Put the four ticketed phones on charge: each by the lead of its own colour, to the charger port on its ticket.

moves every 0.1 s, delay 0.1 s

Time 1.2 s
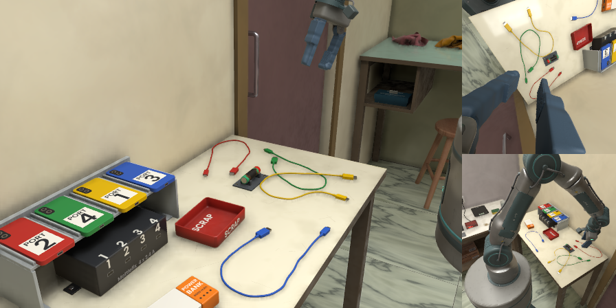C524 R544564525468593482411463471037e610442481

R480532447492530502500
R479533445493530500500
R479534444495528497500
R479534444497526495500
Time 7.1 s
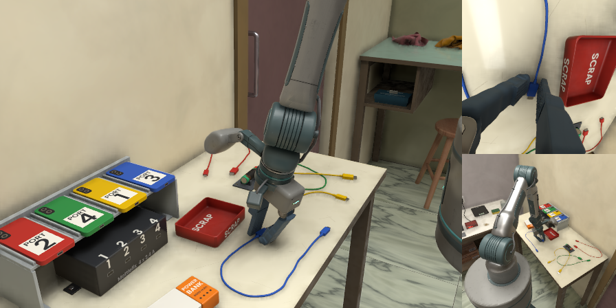C524 R510629441480596521434471569019e555478431

R499503502
R501503501
R501503501501500500490
hold
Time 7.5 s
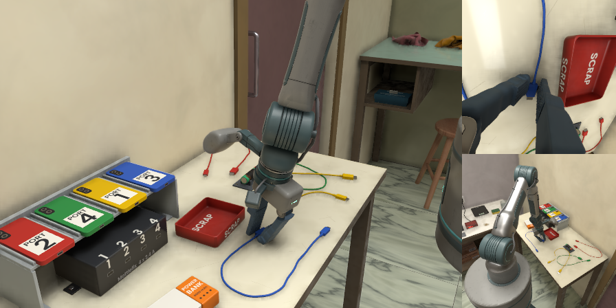C524 R509629442480596521434471569018e554479432

hold
hold
hold
hold
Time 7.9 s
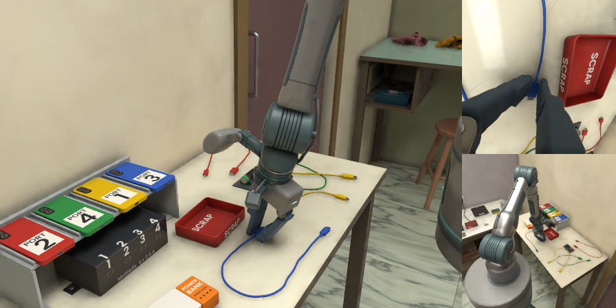C524 R509629442480596521434471569014e554479432

R501502501500500501494
hold
hold
hold
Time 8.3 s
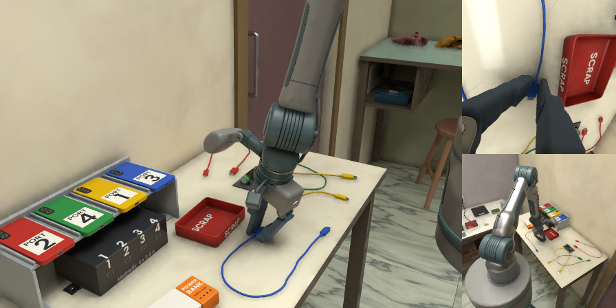C524 R509629442479595521434470569014e554479432

R498487495500498501500
R494473490499494502500
R489468482498485503500
R487475478497476503500
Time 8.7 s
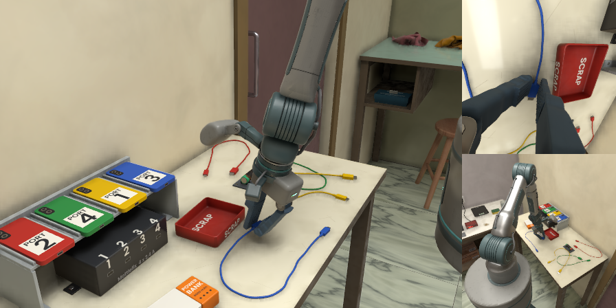C524 R508623439477595520431470566014e557475431

R486483476497471503500
R488486477497470503500
R489489478497470502500
R488491478497469502500
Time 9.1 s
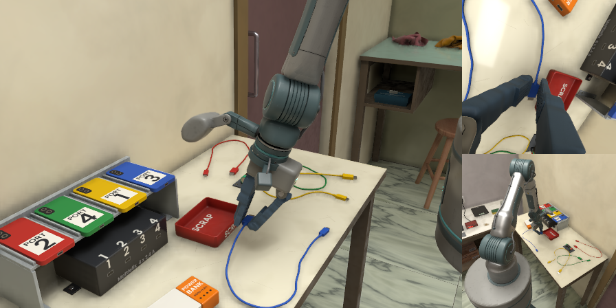C524 R502616430468595506412468535014e561469431

R487494478497469502500
R488496478498470502500
R488497477498470502500
R488498477499470501500
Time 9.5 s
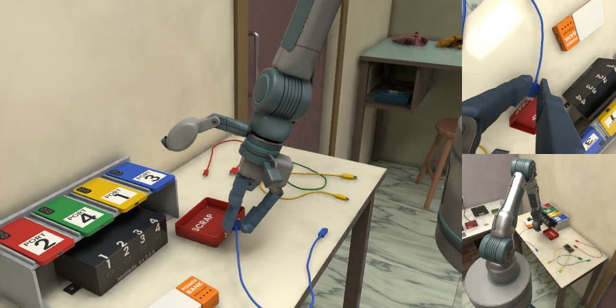C524 R498614422467594491406467501014e561469433

R488499478500470501500
R489499479501469502500
R489499479501469502500
R489499479501470502500
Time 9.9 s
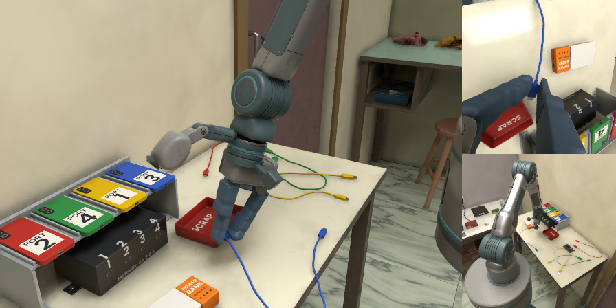C524 R492613412473594477417465457014e559472433

R489499478502470502500
R489501479503471502500
R485505483504476503500
R483510489503482502500
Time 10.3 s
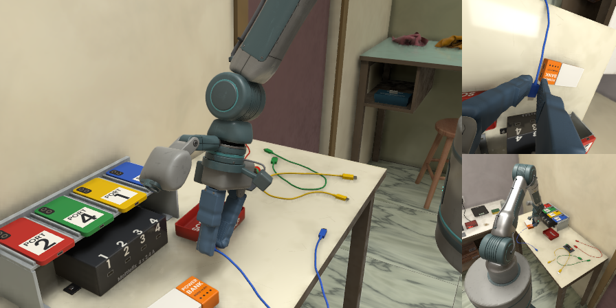C524 R487613404482594472442466426014e556476430

R487508494501490502500
R495504498
hold
R502500500
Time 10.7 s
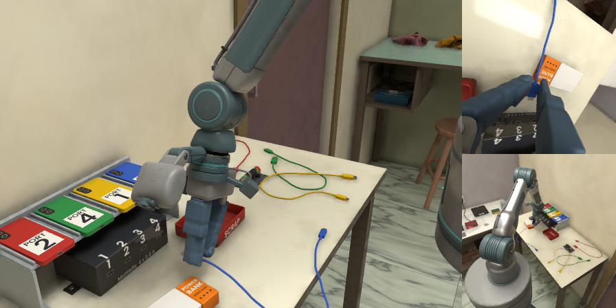C524 R483616402483594471453467419014e553482429

hold
R495502503
R485506510
R475510516
R470512520500500501500
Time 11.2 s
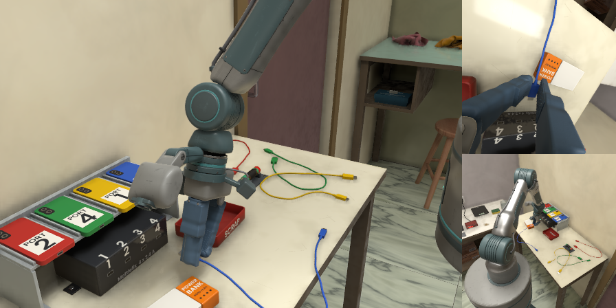C524 R480617403483594471452467419014e552484430

R472511518
R477509515
R485506510
R494503505
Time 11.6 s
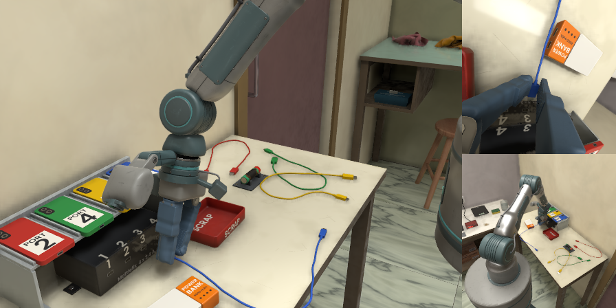C524 R470621409483594471453467419014e547493434

hold
hold
hold
R501500500
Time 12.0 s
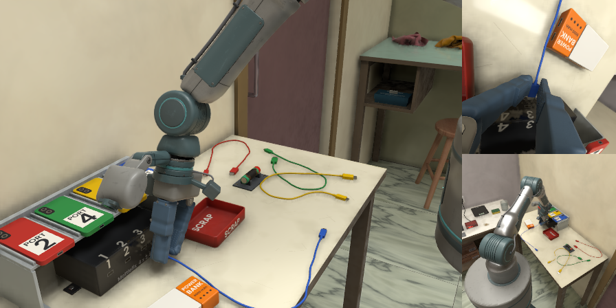C524 R467622411482594471453466419014e546495435

R499500501
R497500502
R495500503500501500500
R495500503
R496500503
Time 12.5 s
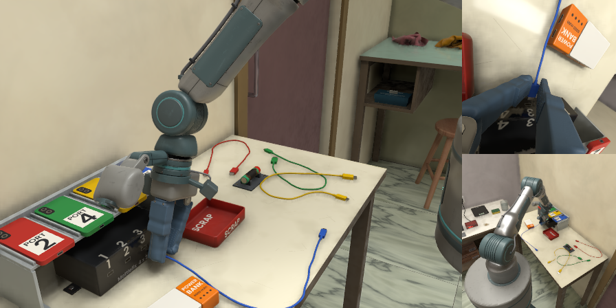C524 R466622412482594471452466419014e546496435

R496500504
R496499504
R496499504
R496500503
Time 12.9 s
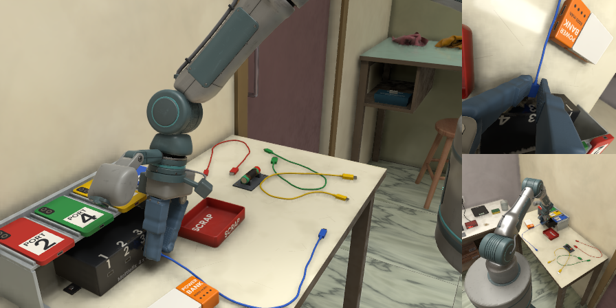C524 R464622413482594471452466419014e545498436

hold
R497500502
hold
hold
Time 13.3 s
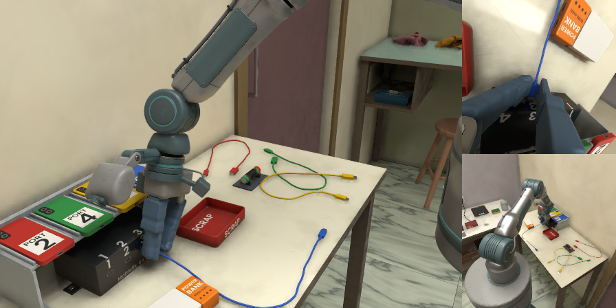C524 R463622414483594471452467419014e545499436

hold
R497499502
R496499503
R495499504
R494499504
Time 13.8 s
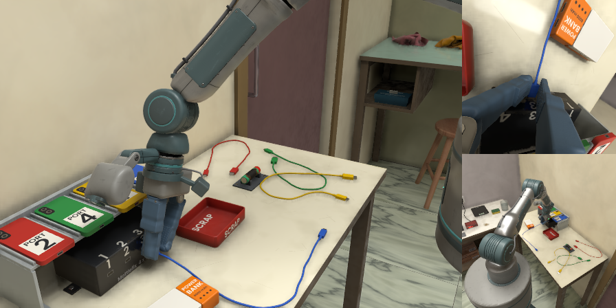C524 R463622414483594471452467419014e544499436

hold
R496499503
hold
hold
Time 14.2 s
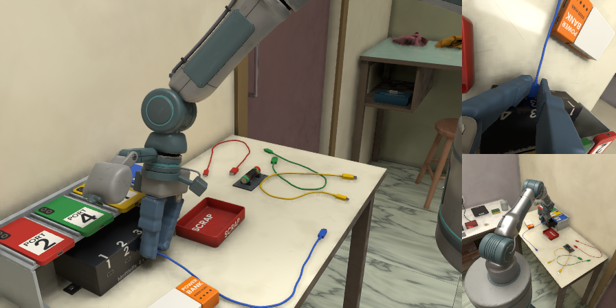C524 R462622414483594471452467419014e544500437

R500500501
R502500499500500500500
hold
hold
R501500500500500500510
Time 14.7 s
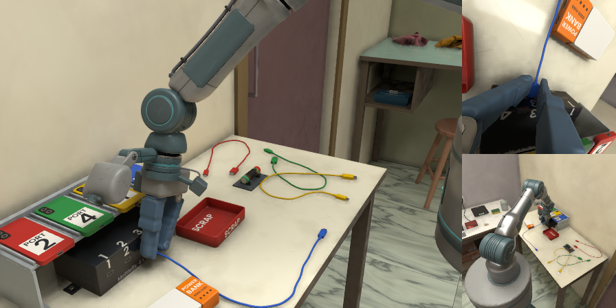C524 R462622414484594471452467419014e544499437

R501500500500500500506
R500500500
R501498499
R504491499
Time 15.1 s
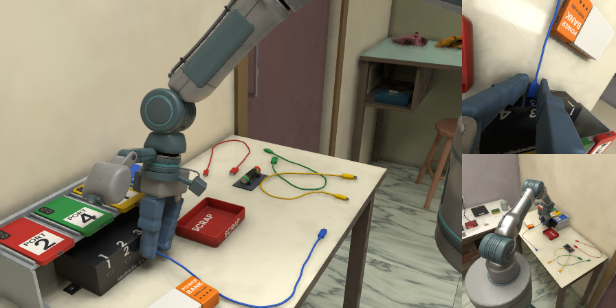C524 R461622414484594471452467419020e544500437

R509482500500501500500
R521479510500504498500
R534482522499509495516
R544489533498517492500
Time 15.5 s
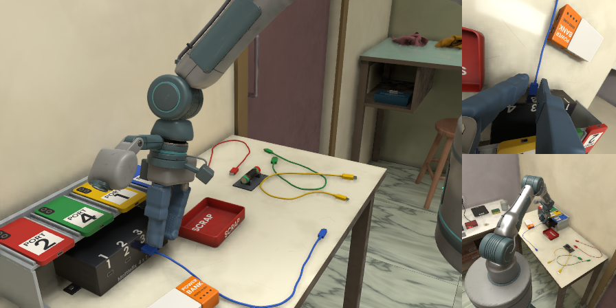C524 R467616416484595472448468421020e547493437

R546494537498524492500
R543498536498528492500
R539499532498529493500
R535500530498530494500
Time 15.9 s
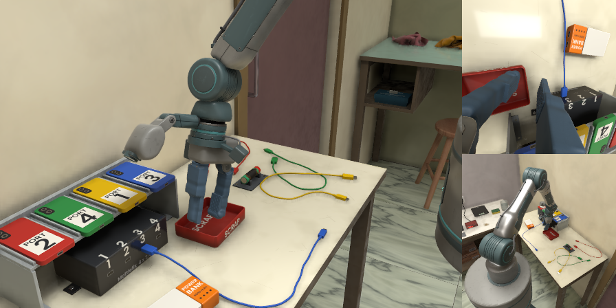C524 R484613430485595473422472444036e553480444

R534499529499530495500
R534500529499530495500
R534500528500529496500
R534501529500530496500
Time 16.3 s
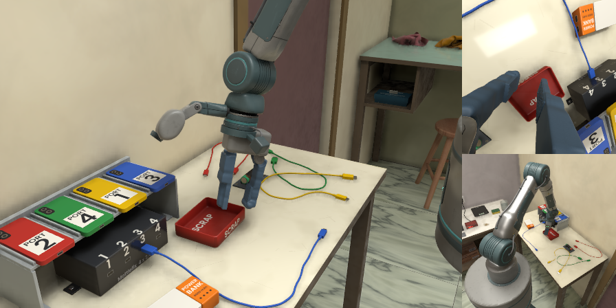C524 R497613442481596478405477482036e558472450

R534500529501530496500
R534501529501530496500
R534501529501529496500
R535501529502530497500
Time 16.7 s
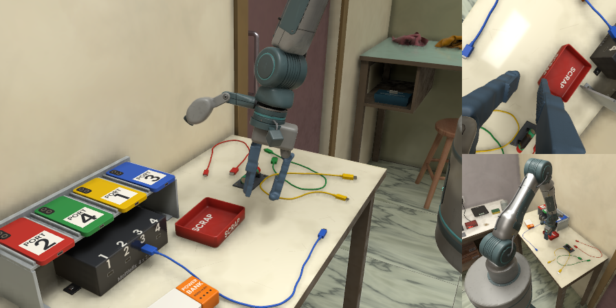C524 R509613454478597487404482522036e564466455

R535501529502530497500
R536502529503530497500
R536502530503530498500
R536502530504530498500
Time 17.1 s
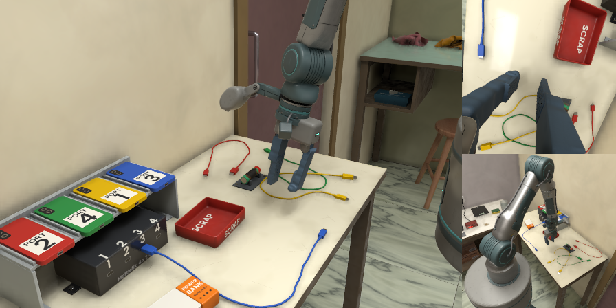C524 R522613466479598498421484559036e568462459

R537503530505529498500
R537504530505529498500
R537503529505530498500
R537504529506530499500
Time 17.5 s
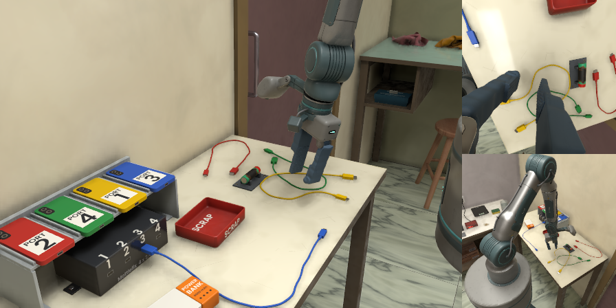C524 R536613478483598511452482586036e572459462

R538505529507529499500
R539507531507529498500
R541508533506530498500
R545512536505529497500
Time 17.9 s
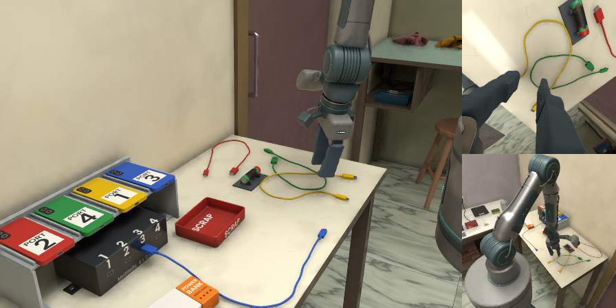C524 R551614490492597524490475596036e573459467

R546514537504526496500
R538519530503519496500
R526521520501511497500
R513516509500505498500
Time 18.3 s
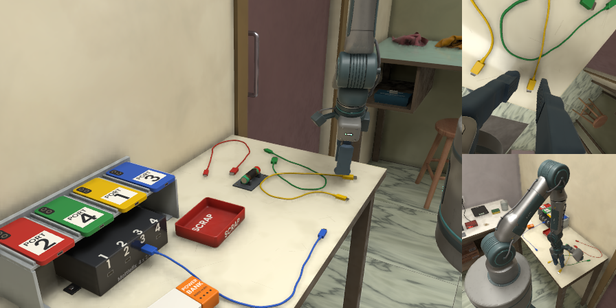C524 R565619503503596529518471594036e573464478

hold
R501501500
hold
hold
R500509499500501500483
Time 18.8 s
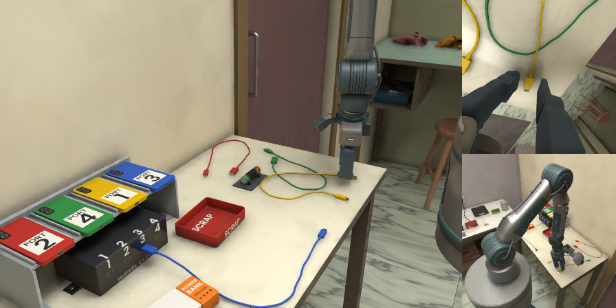C524 R569623505506596529522470593036e572467482

R500516498500502500500
R501519498
R501514499
R501508499
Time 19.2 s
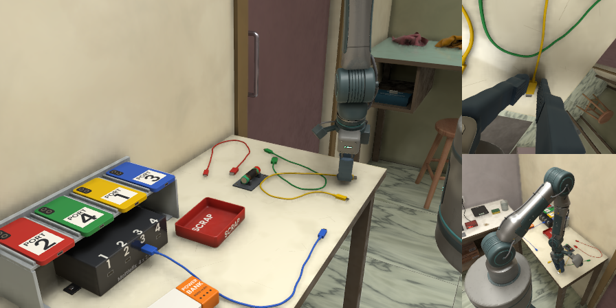C524 R569628505507595529523470593019e569472483

hold
hold
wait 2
R501501502
R502500504
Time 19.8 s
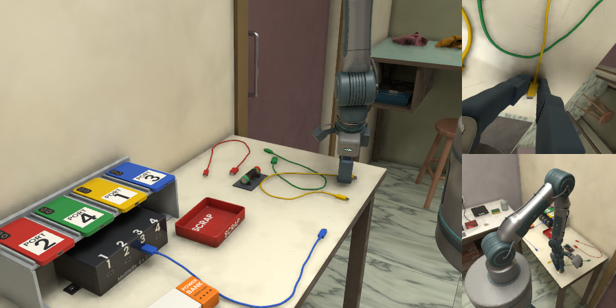C524 R568629505507596529524471593018e568473483

R502502504501500500500
R502504502
hold
hold
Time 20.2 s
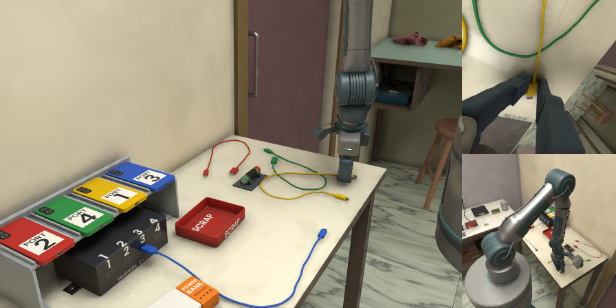C524 R569629506507595529524470593018e568473484

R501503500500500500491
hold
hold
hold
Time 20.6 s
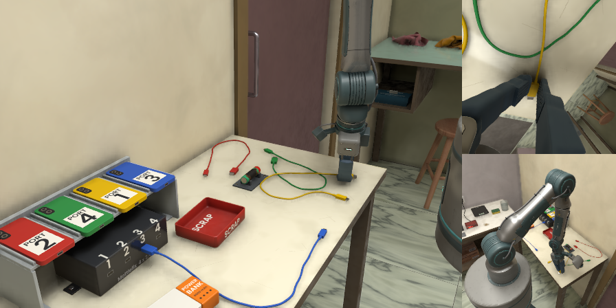C524 R569629506507596529524471593015e568473484

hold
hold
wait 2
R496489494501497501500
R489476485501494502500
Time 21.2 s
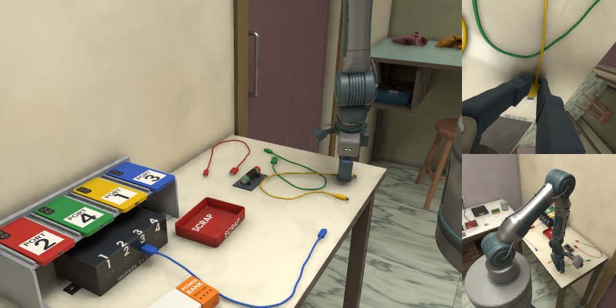C524 R569629506507595529524470593014e568474484

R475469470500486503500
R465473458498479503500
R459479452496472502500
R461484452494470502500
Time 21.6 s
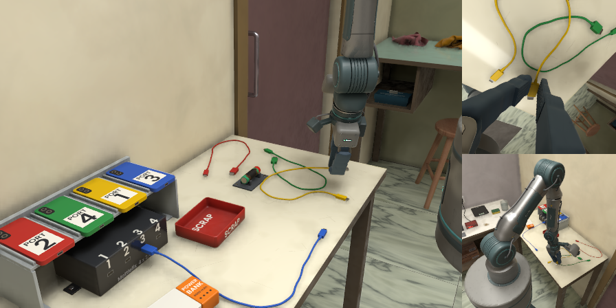C524 R560619495499596530508471595015e570464472

R464490455493469502500
R466493458492469501500
R467496459492469500500
R467497459493469500500
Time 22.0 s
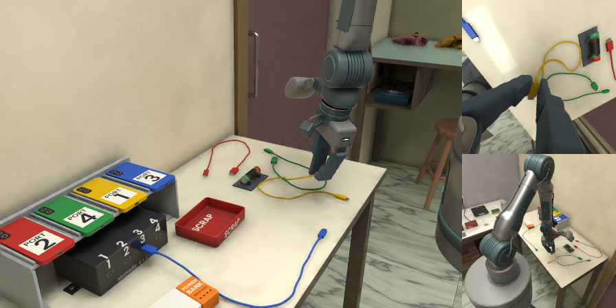C524 R544614475486598517463479591014e571459460

R468499458494469501500
R468498458494469501500
R468498458495469501500
R467498459495468501500
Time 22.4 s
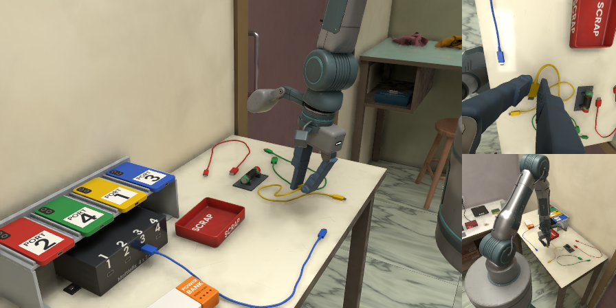C524 R533614460483598505432485572014e569460453

R466498459495468502500
R466498459496469502500
R466497459496469503500
R466497459497468503500
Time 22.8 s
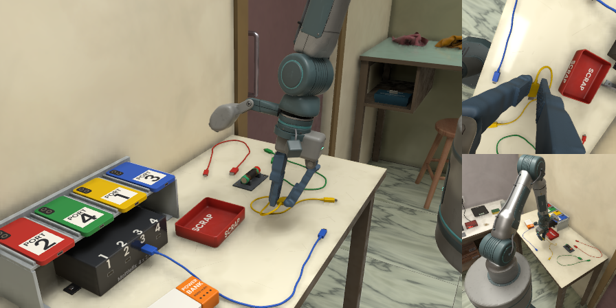C524 R519614442482598491406486532014e566462447

R467498460497468503500
R467498460498469504500
R467499460498469504500
R467499460499469505500
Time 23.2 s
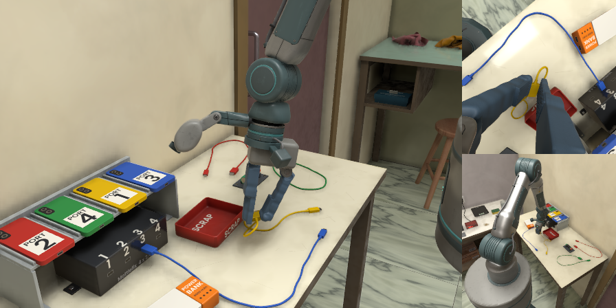C524 R506613426485597481402483490014e562467440

R466499461499469505500
R465498462499469506500
R462499463500470506500
R460500463501470507500
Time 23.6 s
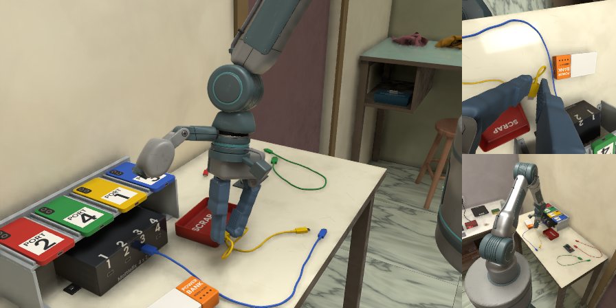C524 R492612410489596475417477449014e557474433

R454501462501472509500
R449502462501475510500
R444510469500482511500
R445518480499489510500
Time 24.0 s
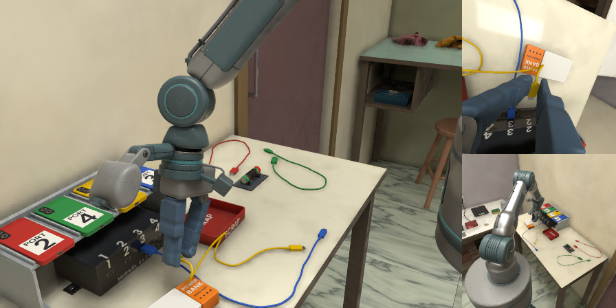C524 R475612397489596473441472424014e551486426

R455525496499496507500
R468524508
R484517510
hold
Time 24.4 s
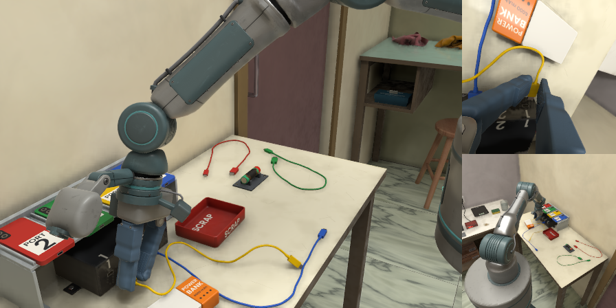C524 R456622393483594472452467419014e544505424

hold
hold
hold
hold
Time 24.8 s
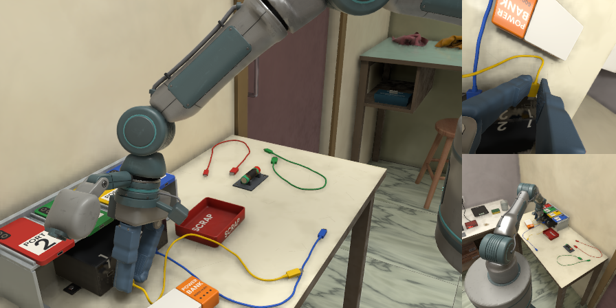C524 R455622394483594472452467419014e543507425

hold
R501500501
R499500502
R497500503
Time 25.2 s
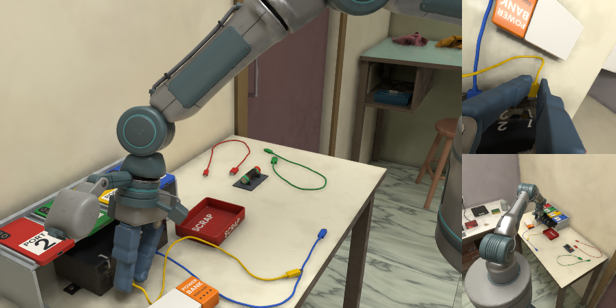C524 R455622394483594472451467419014e543507425

R497499504499500500500
R497500504
R496499504
R496500504
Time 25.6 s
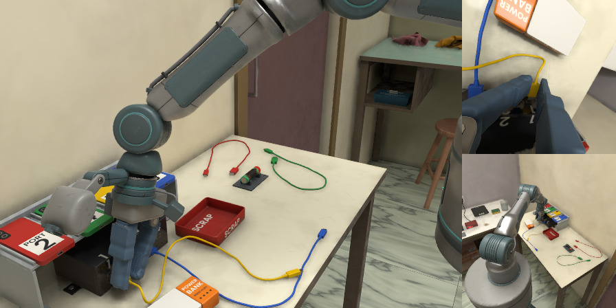C524 R454622395483594471451466419014e543509426

R496500504
R496500504
R495500504
R494500504
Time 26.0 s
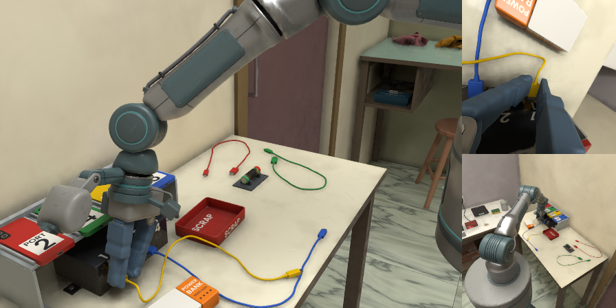C524 R452622396483594471451466419014e542511427

hold
hold
hold
hold
R497500503
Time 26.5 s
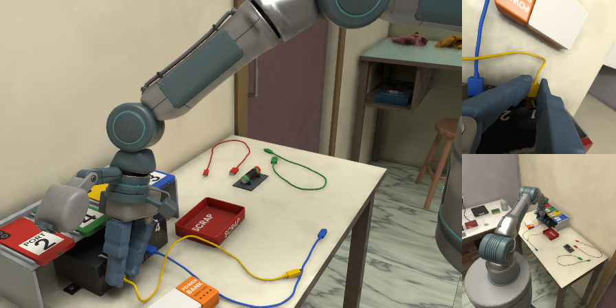C524 R451622396483594471451466420014e542512427

R496500504
hold
R495500504
hold
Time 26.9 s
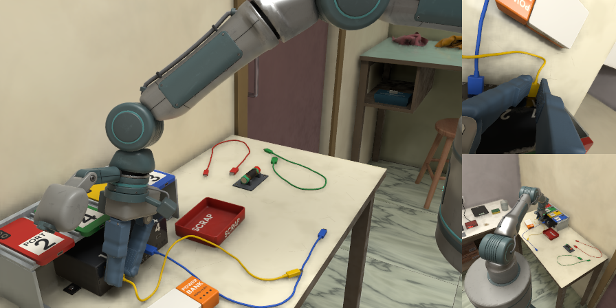C524 R451622397484594471451466419014e542513427

hold
R499500501500500501500
R502500499500500500500
R503500499
hold
